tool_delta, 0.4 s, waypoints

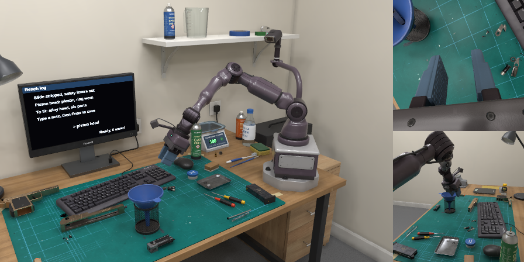R -110 511 1155, -51 84 -18, -35 -1 94, 32. Camera 700, 0 33 94, 100 0 0

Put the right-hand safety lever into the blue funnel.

R418584525486504521508
